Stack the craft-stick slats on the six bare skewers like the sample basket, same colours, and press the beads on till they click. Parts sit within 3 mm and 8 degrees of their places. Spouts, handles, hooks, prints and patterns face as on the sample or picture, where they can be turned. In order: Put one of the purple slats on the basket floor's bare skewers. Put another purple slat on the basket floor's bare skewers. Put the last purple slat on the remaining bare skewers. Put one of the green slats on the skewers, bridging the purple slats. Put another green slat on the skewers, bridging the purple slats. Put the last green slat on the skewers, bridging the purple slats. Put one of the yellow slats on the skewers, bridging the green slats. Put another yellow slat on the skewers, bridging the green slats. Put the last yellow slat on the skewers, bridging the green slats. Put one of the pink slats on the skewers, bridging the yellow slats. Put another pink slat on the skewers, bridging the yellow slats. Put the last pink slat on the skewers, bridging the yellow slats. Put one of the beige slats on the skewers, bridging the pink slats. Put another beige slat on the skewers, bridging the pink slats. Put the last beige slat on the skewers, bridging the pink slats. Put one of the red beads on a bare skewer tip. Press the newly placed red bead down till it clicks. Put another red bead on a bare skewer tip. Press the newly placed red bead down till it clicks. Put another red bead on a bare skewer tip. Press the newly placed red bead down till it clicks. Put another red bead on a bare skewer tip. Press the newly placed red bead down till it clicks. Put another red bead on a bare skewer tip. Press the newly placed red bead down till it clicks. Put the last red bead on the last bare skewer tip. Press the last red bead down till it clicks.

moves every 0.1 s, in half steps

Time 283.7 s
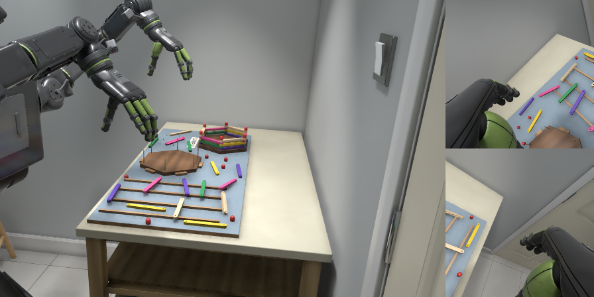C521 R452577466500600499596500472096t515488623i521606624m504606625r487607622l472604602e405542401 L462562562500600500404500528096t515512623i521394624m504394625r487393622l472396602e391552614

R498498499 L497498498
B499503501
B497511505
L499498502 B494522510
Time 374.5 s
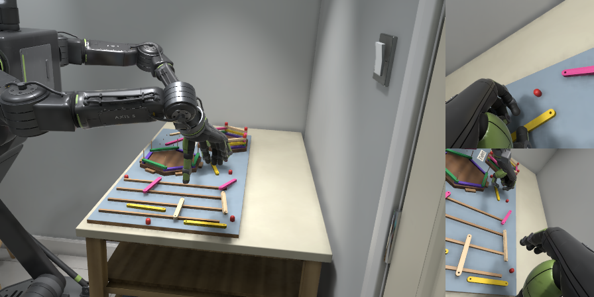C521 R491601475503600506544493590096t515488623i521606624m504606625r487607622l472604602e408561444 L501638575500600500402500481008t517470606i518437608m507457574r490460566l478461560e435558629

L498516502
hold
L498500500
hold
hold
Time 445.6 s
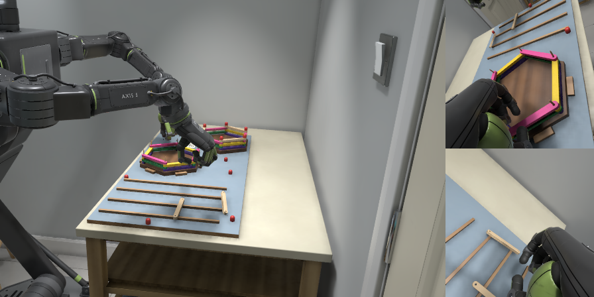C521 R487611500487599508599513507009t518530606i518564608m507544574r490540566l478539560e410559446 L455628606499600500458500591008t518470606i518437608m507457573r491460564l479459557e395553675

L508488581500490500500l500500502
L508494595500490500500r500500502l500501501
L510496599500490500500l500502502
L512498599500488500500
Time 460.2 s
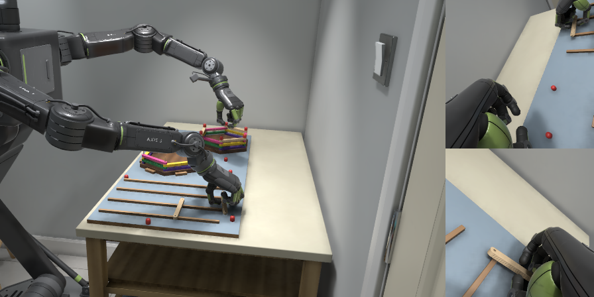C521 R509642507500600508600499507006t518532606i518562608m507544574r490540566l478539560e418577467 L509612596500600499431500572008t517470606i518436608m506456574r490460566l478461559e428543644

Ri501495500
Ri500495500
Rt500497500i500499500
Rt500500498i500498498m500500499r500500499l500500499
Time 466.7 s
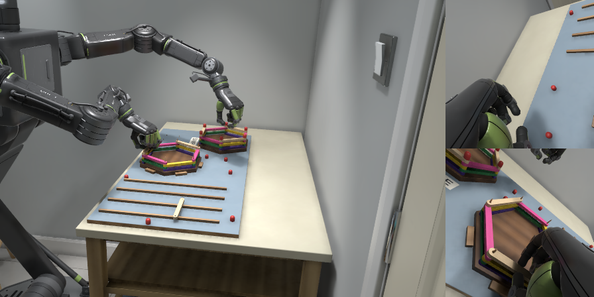C521 R443633584510599498599490488003t518533606i518558608m507544568r490541560l478540554e417589511 L509612596500600499431500572008t517470606i518436608m506456574r490460566l478461559e428543643

R496492498t500495500i499505500
R496488498
R498482498t500500499i500503500m500500503r500500502l500500502
R498466498t500501500m500500504r500499504
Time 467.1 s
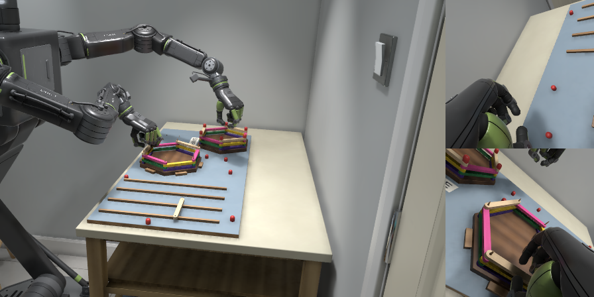C521 R442630584510600498599490489009t518530606i518563608m507543569r490541561l478540555e417588511 L509612596500600499431500572008t517470606i518436608m506456574r490460566l478461559e428543643

R498452498i500501500m500500505r500499505l500500503
R503446490500498500500r500499504
R508444477500496500500l500500502e522458478
R516448451500492500500m499500501e530442448
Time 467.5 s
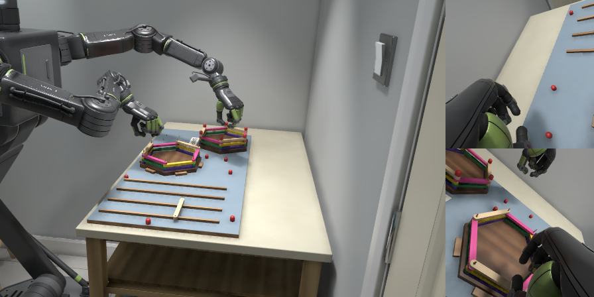C521 R444619581510599499599490491008t518530607i518564608m507543573r490540565l478540558e420582509 L509612596500600499431500572008t517470606i518436608m506456574r490460566l478461559e428543643

R520452431500488502500r500500501e532428422
R520460421500486502500m500500501l501499502e521444409
R519464417500486502500e507466406
R517470417500486502500l501499501e498480404
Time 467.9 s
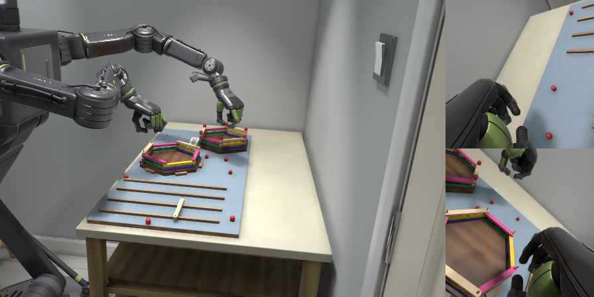C521 R448611564509600500600491501008t518530607i518564608m506543574r490540566l479539560e425571490 L510612595500600499431500572008t517470606i518436608m506456574r490460566l478461559e428543643

R513478417500486502500e490484403
R509484416500486502500
R505490414500486502500 L496496496
R501494412500486502500 L493498485502496500500
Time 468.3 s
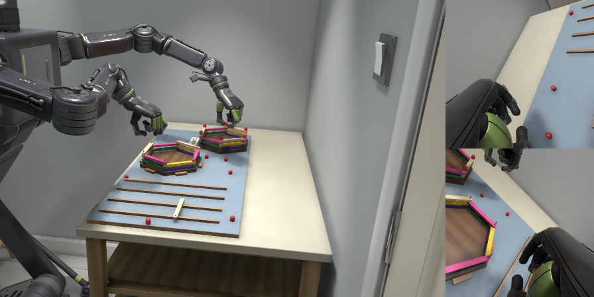C521 R450608548508600500599492510008t518530607i518564608m507543574r490540566l479539560e421568469 L509612596500600499431500572008t517470606i518436608m506456574r490460566l478461559e428543644

R499498412500486502500 L488500469502494500500
R495498411500486502500 L479502442500488500500e509488483
R491498409500486502500 L470506419500484500500e510486477
R487498409500486502500 L465506405500482500500e515484465
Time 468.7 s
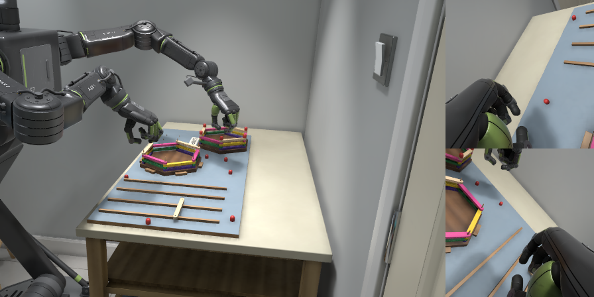C521 R449608527506600501597494522008t518530607i518564608m507543574r490540566l479539560e410567448 L505613582500600500424500565008t517470606i518436608m506456574r490460566l478461559e429539641

R483500408500486502500 L466510401500480500500e518486455
R481498408500486502500 L466512399500478500500e522498450
R477498406500486502500 L466514401500478500500e522510450
R473498408498484502500 L466518401500478500500e523510438
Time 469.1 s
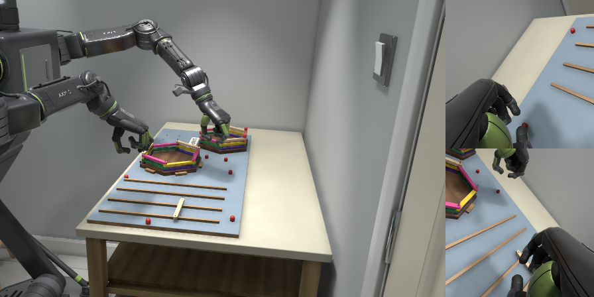C521 R446608509505600501595495531008t518530607i518564608m507543574r490540566l479539560e391564430 L499616563500600500416500555008t517470606i518436608m506456574r490460566l478461559e433538631

R469498407498484502500 L468522403500478500500e522504426
R467498405500486502500 L468522403500478500500e521506417
R463498405500486502500 L468524403500478500500e517512413
R459498404498486502500 L466528403500478500500e515532415
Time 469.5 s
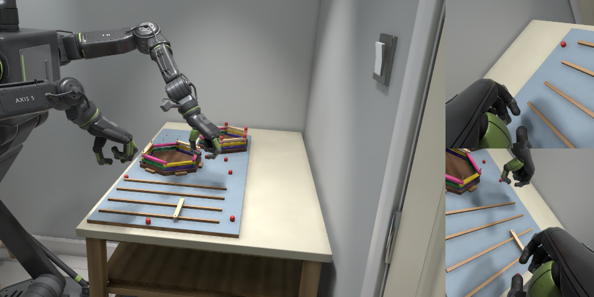C521 R437608487503600501591497542008t518530607i518564608m507543574r490540566l479539560e368559419 L491622539499600500408499540008t517470606i518436608m506456574r490460566l478461559e437540614

R455498404498486502500 L468528403498480498500e512556423
R451500404498486502500 L467528405498480498500e506562422
R449504404498486502500 L467530407500478500500
R451508412498486502500e444486502 L467528405500478500500e490552401
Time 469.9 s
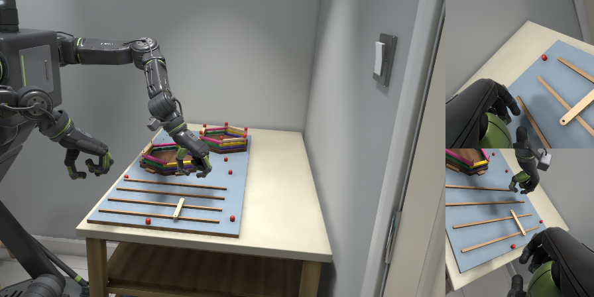C521 R427609465502600500586498551008t518530607i518564608m507543574r490540566l479539560e343554416 L485629518500600500403500525008t517470606i518436608m506456574r490460566l478461559e439551596

R456512424500488502500e431480509 L467528405500480498500e482566404
R466510447500492500500 L471530413498482498500e475574410
R478504468498494500500 L476528428498484500500e468568421
R491500489 L482524452500490500500e471556441
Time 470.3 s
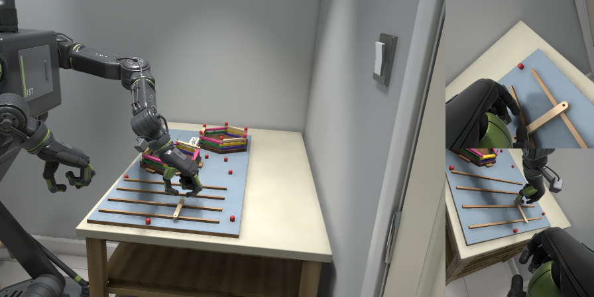C521 R421611455501600500583499555008t518530607i518564608m507543574r490540566l479539560e332552417 L479635501500600500401500513008t517470606i518436608m506456574r490460566l478461559e434565577

L488518471500494498500e475542460
L495516490e483532481
L498508498e491520493
R498498502
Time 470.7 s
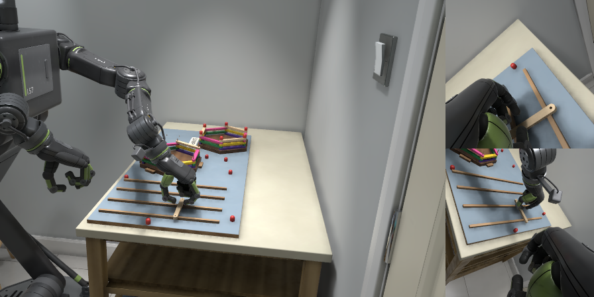C521 R421611455501600500583499556008t518530607i518564608m507543574r490540566l479539560e332551417 L478638497500600500401500510008t517470606i518436608m506456574r490460566l478461559e430572572

L498498502
hold
hold
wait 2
R500498506 L498496504
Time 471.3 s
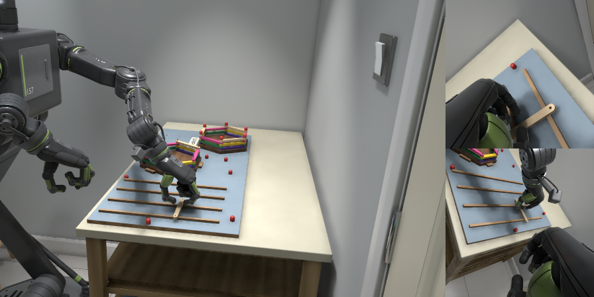C521 R421611455501600500583499556008t518530607i518564608m507543574r490540566l479539560e332551417 L478638497500600500401500510008t517470606i518436608m506456574r490460566l478461559e430572572

hold
L500498504
hold
hold
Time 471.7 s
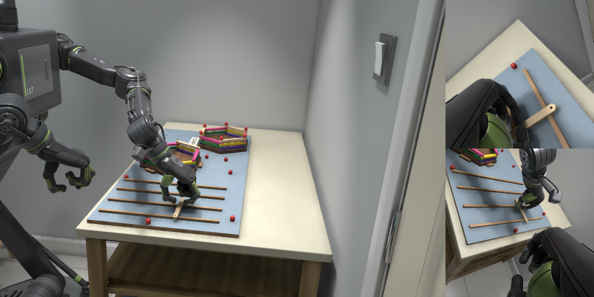C521 R421611455501600500583499556008t518530607i518564608m507543574r490540566l479539560e332551417 L478638497500600500401500510008t517470606i518436608m506456574r490460566l478461559e430572573

L498506504
L498514504498500502500
L498516504e494520496
L500514502e491526493
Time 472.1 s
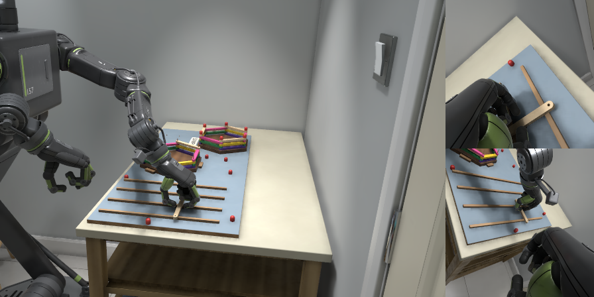C521 R421611455501600500583499556008t518530607i518564608m507543574r490540566l479539560e332551417 L478641498499600499401499510008t517470606i518436608m506456574r490460566l478461559e430574573

L500510502e491522493
L498508502e493516493
Le496508494
hold
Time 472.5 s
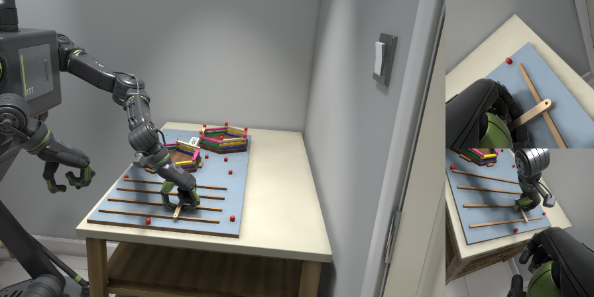C521 R421611455501600500583499556008t518530607i518564608m507543574r490540566l479539560e332551417 L478643498499600499401500510008t517470606i518436608m506456574r490460566l478461559e428578573

Lt500495500i501505499
hold
Li501505500
Li500505500
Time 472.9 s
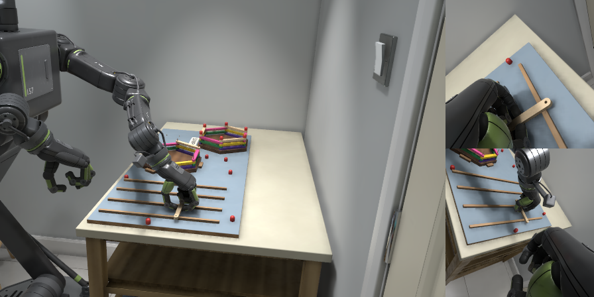C521 R421611455501600500583499556008t518530607i518564608m507543574r490540566l479539560e332551417 L478643498499600499401500510002t517466606i518441608m506456574r490460566l478461559e429578573

Lt500503500i500501500
Lt500500499i500502498m500500498r500500499l501500499
Lt501498498i501503498m500500497r500500497l501500497
Lm500500497
Lt501496499i501504499m500500497r500500497
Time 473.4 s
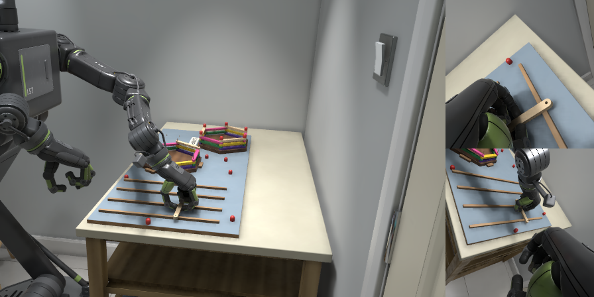C521 R421611455501600500583499556008t518530607i518564608m507543574r490540566l479539560e332551417 L478643498500600499401500510002t518466606i519442607m506456572r490460564l479461558e429578573

Lt500496499m500500497r500500497l500500498
Lm500500497l500500498
Li500504498m500500497r500500497l500499498
L498490502t500497499m500500497r500500497l500499498
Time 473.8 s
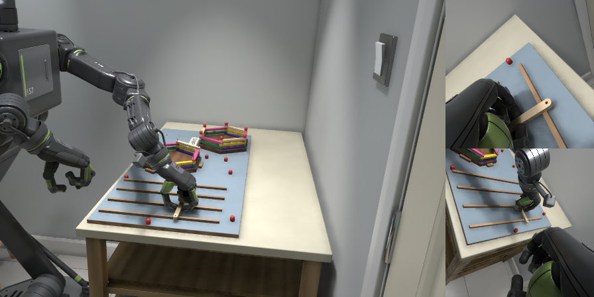C521 R421611455501600500583499556008t518530607i518564608m507543574r490540566l479539560e332551417 L478643498500600499401500510001t518466606i519443608m506456568r491460560l479460555e429578573

L498482504m500500497l500499498
L497468514500504500500t500498499m500499498r499499499
L496458528500510500500i501503499r499498500
L494450552500522500500m500500501
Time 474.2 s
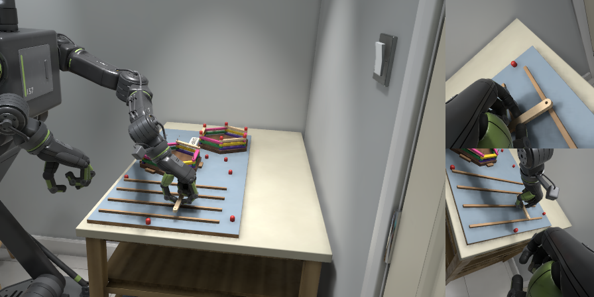C521 R421611455501600500583499556008t518530607i518564608m507543574r490540566l479539560e332551417 L478638500500600499401500514002t518466606i518443608m506456565r490459558l479459553e431575578

L492450574500532500500r500499501l500500501
L491454586500538500500r500500501
L489462585500540500500m500500501e517474614
L489468585500540500500e507476609
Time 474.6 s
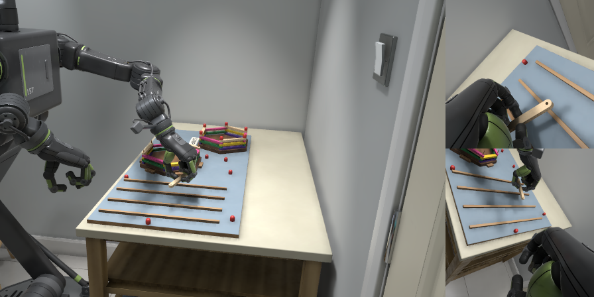C521 R421611455501600500583499556008t518530607i518564608m507543574r490540566l479539560e332551417 L477628516500600499408500539001t518466606i519443608m506456567r490458559l478459554e437570602

L489476585500540502500t500498500m500500501e500476604
R498498502 L489484585500538502500r500500501
L489488587500538500500l501501501
L491492588500540500500
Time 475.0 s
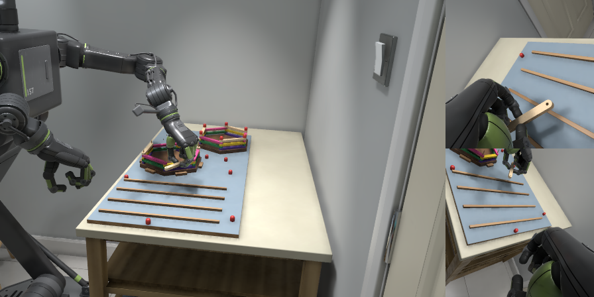C521 R421611455501600500583499556008t518530607i518564608m507543574r490540566l479539560e332552417 L475625532500600500420500560002t518466607i519443608m506456567r490458560l478459554e435566624

L491496588500540500500
L491498586500540500500
L491500584500538502500
L492502578500534502500e471486556
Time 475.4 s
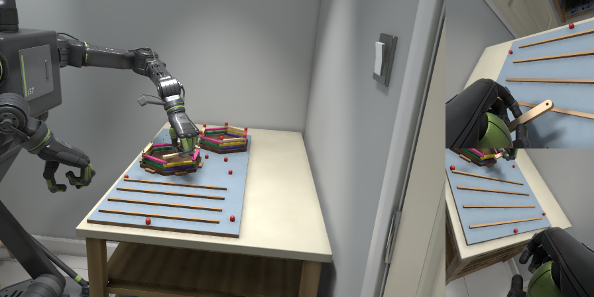C521 R421611455501600500583499556008t518530607i518564608m507543574r490540566l479539560e332552417 L473625553499600500444500583002t518466607i519443608m506456567r490458561l479460555e429564642

L493504568500530500500
L494508548500522500500
L496512530500514500500
L497510514502508500500
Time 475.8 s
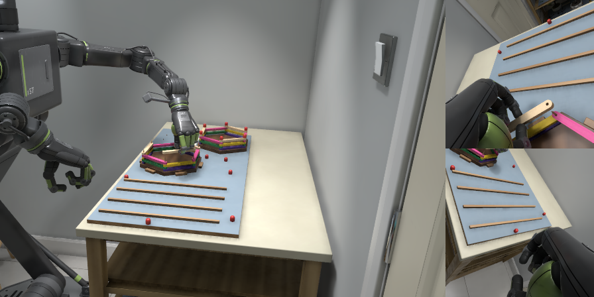C521 R421611455501600500583499556008t518530607i518564608m507543574r490540566l479539560e332551417 L472627563499600500459500591002t518466607i519443608m506456567r490458561l479460555e424564649

L498506506
hold
hold
hold
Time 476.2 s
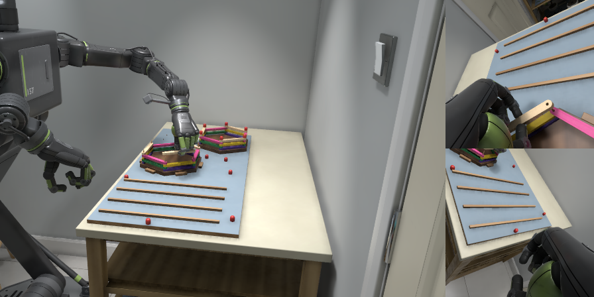C521 R421611455501600500583499556008t518530607i518564608m507543574r490540566l479539560e332551417 L472628564499600501460499592002t518466607i519443608m506456567r490458561l479460555e424564649

L500502502496494500500
L502506502494490500500
L502508504
L500506502
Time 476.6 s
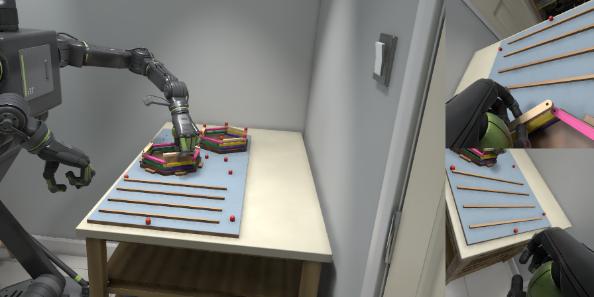C521 R421611455501600500583499556008t518530607i518564608m507543574r490540566l479539560e332551417 L472629564499600498456501590002t518466607i519443608m506456567r490458561l479460555e424565650

L498504502
L498504502
L498504502
L498504502
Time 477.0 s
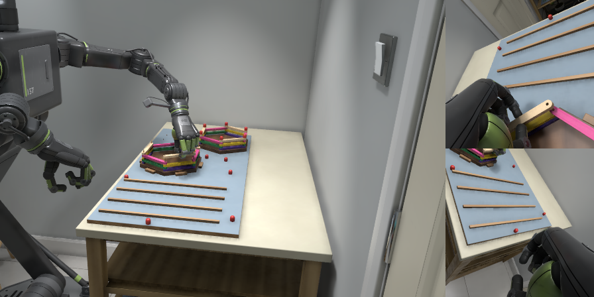C521 R421611455501600500583499556008t518530607i518564608m507543574r490540566l479539560e332551417 L472630564499600498456501590002t518466607i519443608m506456567r490458561l479460555e424566650

L498502502
L500500502
hold
hold
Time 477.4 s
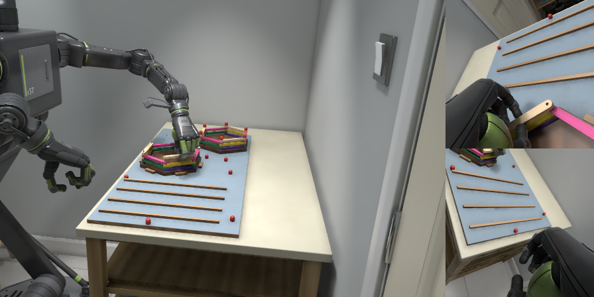C521 R421611455501600500583499556008t518530607i518564608m507543574r490540566l479539560e332551417 L472631564499600498456501590002t518466607i519443608m506456567r490458561l479460555e424566649

L498504502500498500500
L496512502
L496514502
L498510502
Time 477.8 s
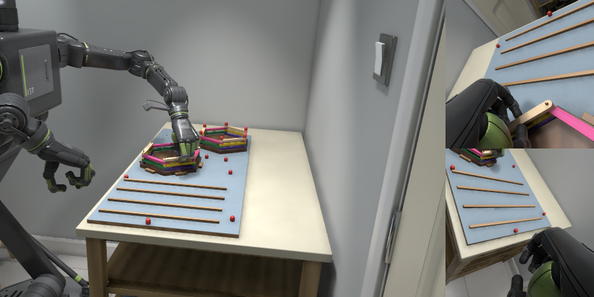C521 R421611455501600500583499556008t518530607i518564608m507543574r490540566l479539560e332551417 L472633564499600498455501589002t518466607i519443608m506456567r490458561l479460555e424567649

L500504502
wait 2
L498498502
Lt501498499i500502499
Lt500499500i500501500
L498496502t500501500i500499500
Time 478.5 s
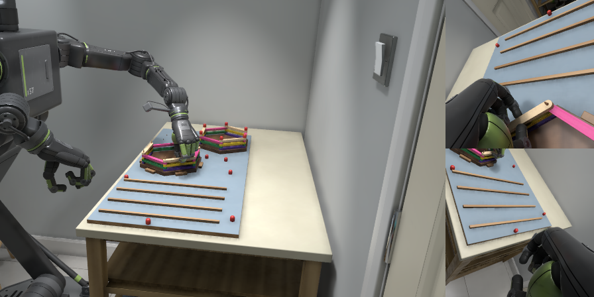C521 R421611455501600500583499556008t518530607i518564608m507543574r490540566l479539560e332551417 L472634564499600498455501589002t518466607i519443608m506456567r490458561l479460555e424568649

L498494502t500504501i500497500
Lt500505501i500495500
L500490502t500504500
L500484502t500501499i499496500m500500503r500500502l500500502
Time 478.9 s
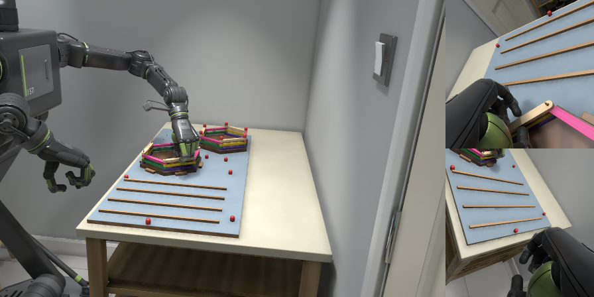C521 R421611455501600500583499556008t518530607i518564608m507543574r490540566l479539560e332551417 L472633564499600498455501589009t518471608i519438608m506456567r490458561l479460555e424567649

L498470502t500499499m500500505r500502503l500501503
L498462502m500500505r500502503l500501504
L510462503m500500504r500501503
L526470504500496500500
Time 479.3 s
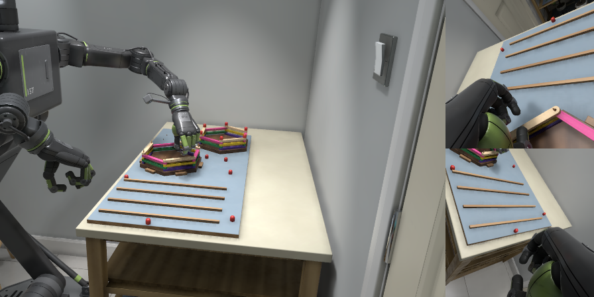C521 R421611455501600500583499556008t518530607i518564608m507543574r490540566l479539560e332551417 L473626564499600498455501589009t518470607i518436608m506456573r490460564l479461559e424565650

L552480506500492500500r500500502
L574486506500490500500r500500501e525492464
L586492507502488500500
L590496507502486500500
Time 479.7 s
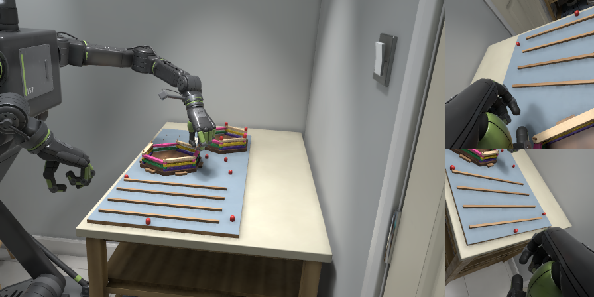C521 R421611455501600500583499556008t518530607i518564608m507543574r490540566l479539560e332551417 L488623565499600499449501586009t518470607i518436608m506456574r490460566l479461559e428563643

L590506509502486500500
L590514509500486498500
L582530507500488498500l500500501
L570544506500490498500
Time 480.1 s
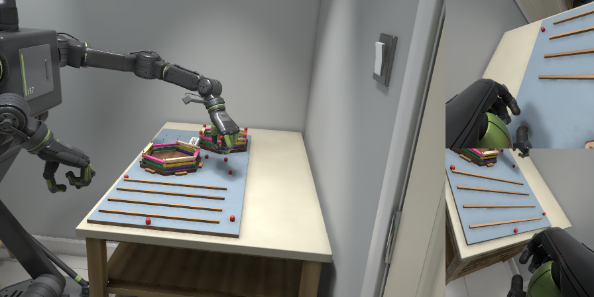C521 R421611455501600500583499556008t518530607i518564608m507543574r490540566l479539560e332551417 L507627566499600499441500580009t518470607i518436608m506456574r490460566l479461559e434567630

L550550506502492498500
L530546506
L512534503500498498500
L502522502
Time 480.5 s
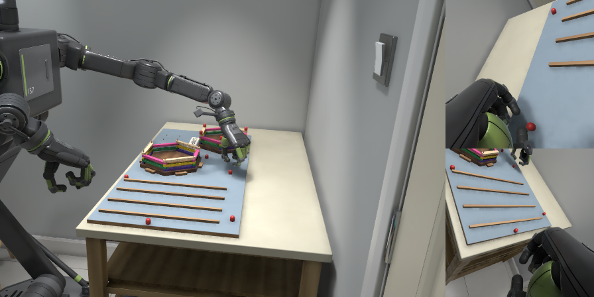C521 R421611455501600500583499556008t518530607i518564608m507543574r490540566l479539560e332551417 L514637567498600500438499578009t518470607i518436608m506456574r490460566l478461560e435573619

hold
hold
L498498502
hold
L498500504
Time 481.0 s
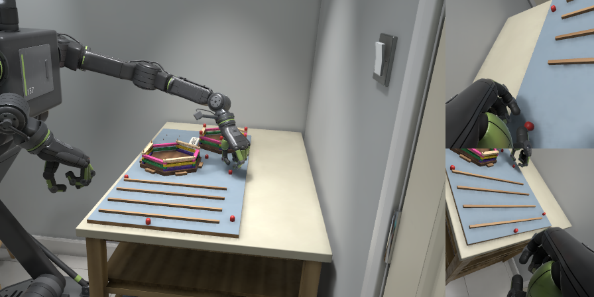C521 R421611455501600500583499556008t518530607i518564608m507543574r490540566l479539560e332551417 L514638567499600500438499578009t518470607i518436608m506456574r490460566l478461560e435574619

L498510504
L500520502
L498524500
L498522500
